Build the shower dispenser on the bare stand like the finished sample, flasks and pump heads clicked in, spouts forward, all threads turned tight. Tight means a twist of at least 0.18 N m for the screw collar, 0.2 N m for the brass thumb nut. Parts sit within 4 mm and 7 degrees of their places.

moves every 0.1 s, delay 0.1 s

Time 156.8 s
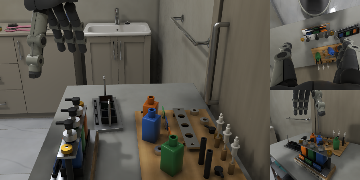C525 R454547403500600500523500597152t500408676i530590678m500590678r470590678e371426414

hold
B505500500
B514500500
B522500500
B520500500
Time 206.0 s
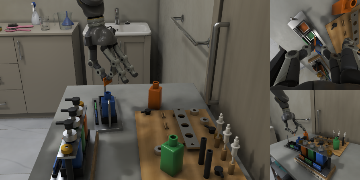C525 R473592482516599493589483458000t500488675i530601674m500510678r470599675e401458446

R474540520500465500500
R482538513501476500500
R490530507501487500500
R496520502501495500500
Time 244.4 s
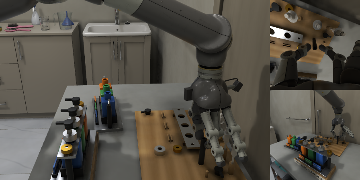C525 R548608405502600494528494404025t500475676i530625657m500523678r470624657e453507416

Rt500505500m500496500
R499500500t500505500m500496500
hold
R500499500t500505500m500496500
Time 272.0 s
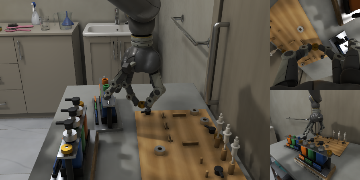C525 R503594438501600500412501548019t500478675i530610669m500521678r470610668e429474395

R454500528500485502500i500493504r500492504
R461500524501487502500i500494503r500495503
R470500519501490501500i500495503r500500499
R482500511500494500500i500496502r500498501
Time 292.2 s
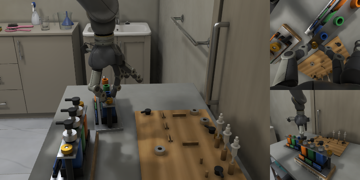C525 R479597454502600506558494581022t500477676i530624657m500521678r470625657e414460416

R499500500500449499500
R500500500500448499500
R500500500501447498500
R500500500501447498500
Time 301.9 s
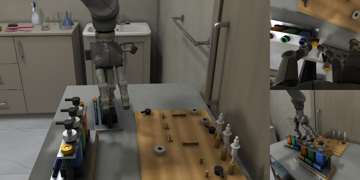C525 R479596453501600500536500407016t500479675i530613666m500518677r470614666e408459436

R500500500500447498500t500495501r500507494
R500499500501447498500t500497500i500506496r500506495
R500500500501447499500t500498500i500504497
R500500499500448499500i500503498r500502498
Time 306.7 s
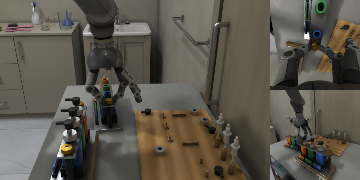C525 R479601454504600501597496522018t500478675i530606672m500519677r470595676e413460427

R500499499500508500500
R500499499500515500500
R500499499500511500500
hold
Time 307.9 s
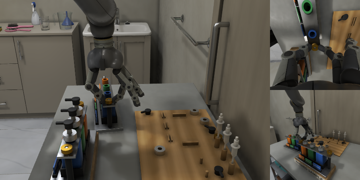C525 R479601454504600500600496495018t500478675i530606672m500519677r470595676e412460430

R500499500500512500500
hold
hold
Rt500523490m500467484
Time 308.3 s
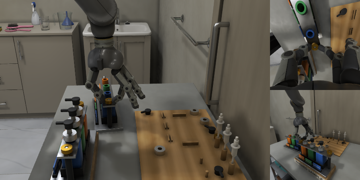C525 R479600453503600499598497482020t500477675i530606672m500520677r470595676e412460431

Rt500508497m500488496
R499500500t500499500m500501500
Rt500498500m500502500
Rt500497500m500502500
Rt500496500m500502500
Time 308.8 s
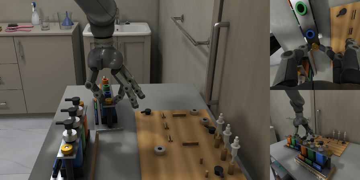C525 R479600453504600499598496481024t500476675i530606672m500523677r470595676e412460431

hold
Rt500498500
hold
hold
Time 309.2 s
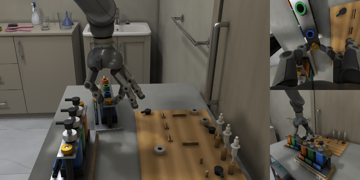C525 R479600453504600499598496480029t500472675i530606672m500525678r470595676e412460431

R500499500t500499500i500508494m500502500r500514493
R500498500i500510493r500520489
R500497500i500510492m500502500r500523486
R500493500t500499500i500511491r500515489
R501488500i500510492m500501500r500510492
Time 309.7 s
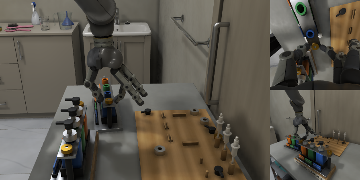C525 R479599453504600499598496480032t500471675i530615665m500526678r470616664e411459431

R504484498500498500500r500505496
R510483496499494500500
R525489492498486501500i500501499r500505496
R541496487497478500500
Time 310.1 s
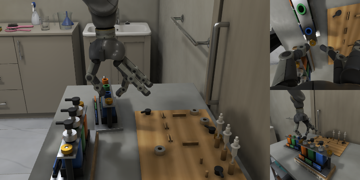C525 R482593452504600499599496487033t500471675i530624657m500527678r470623659e409458430

R551500483497473500500
R555500481497470499500
R557500481497469498500r500502498
R557500481497469497500
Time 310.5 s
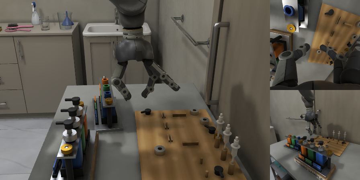C525 R505592444505600496596496529033t500471675i530624657m500527678r470623659e421465426

R557500482497468497500
R557500481497468497500r500503497
R558500481497468496500
R558500481498468495500
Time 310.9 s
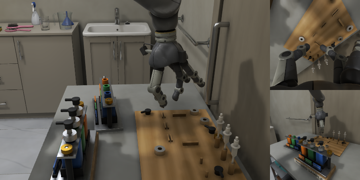C525 R530592436511599495570496571033t500471675i530624657m500527678r470622659e435478420

R556500481499469495500
R555500481499470495500
R548500484499474496500
R538500488500479496500
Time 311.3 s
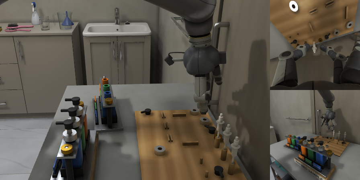C525 R555592428517599500531495595033t500471675i530624657m500527678r470622659e448495413

R523500492500487497500
R511499496500494498500
R504499500
R502500500
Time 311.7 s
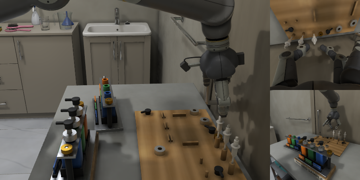C525 R564592425519598503514494599033t500471675i530624657m500527678r470622659e453508412

R501500500
hold
hold
R500500500500499500500
R500500500
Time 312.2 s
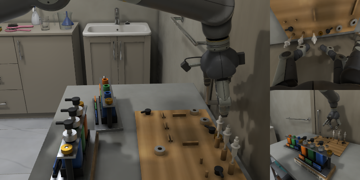C525 R564592425520598503514494599033t500471675i530624657m500527678r470622659e454508412

hold
R499501500t500503500m500497500r500502498
R499511500t500504500m500496500
R500521500
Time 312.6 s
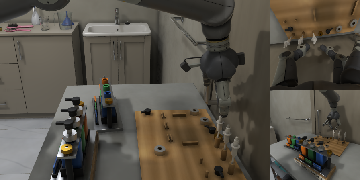C525 R564593425520598503513494599031t500472675i530624657m500526678r470622660e454508411

R500522500t500504500m500496500r500503497
R500515500t500504500m500496500
R499507499t500504500m500496500
R500502499t500504500m500496500
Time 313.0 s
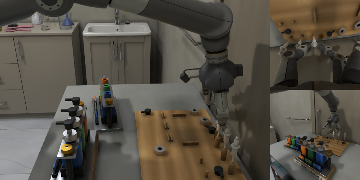C525 R564601425519598503513494599022t500476675i530624657m500521678r470621660e455511411

Rt500504500m500496500
Rt500504500m500496500
Rt500504500m500496500
R500499500t500504500m500496500
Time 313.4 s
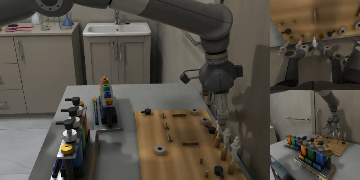C525 R564601425520598503513494599013t500481675i530624657m500517678r470621660e455511411

R500494500t500504500m500496500
R500486500t500499500m500501500
R500471500t500503499i500498502m500494498r500503498
R498459501t500507497i500494505m500487495r500499501
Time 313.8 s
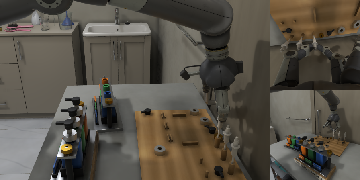C525 R564597425520598503513494599010t500482676i530624657m500516678r470621660e454510411

R490451504t500510496i500493506m500483493r500494505
R480452509t500510496i500493506r500492506
R469461514t500511496i500492506r500491507
R461471518i500492506r500493505
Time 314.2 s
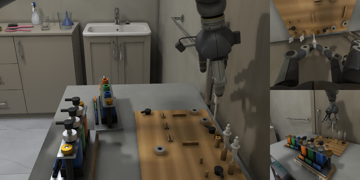C525 R558577427520598503513494599006t500483675i530618663m500513677r470615665e449497412

R455481520500501501500i500492506r500492505
R450490522i500492505m500485493
R447497524500501501500i500494504r500494504
R447499525500501501500i500498501r500493504
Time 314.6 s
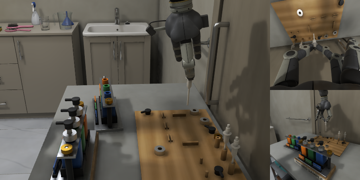C525 R538570437520598503514494599006t500484675i530607671m500513677r470607671e434476412

R446500525500501501500i500497502
R446501525500501501500r500497501
R447500525500501501500r500497501
R447500524
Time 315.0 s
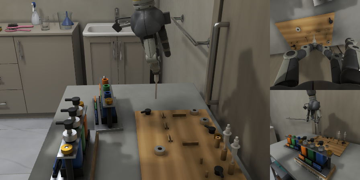C525 R514570448521598503516494599006t500484675i530604673m500513677r470601674e417462415

R447500524500501501500i500500499r500496502
R447500525i500501499r500495502
R450500523500501501500i500499500
R454500521i500496502
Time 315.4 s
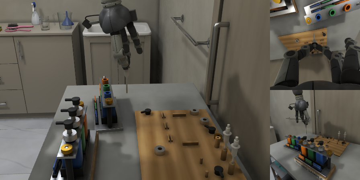C525 R491570459521598502517494598006t500484675i530603672m500513677r470596676e401453419

R464500516
R476500511
R488500505i500497501
R496501502
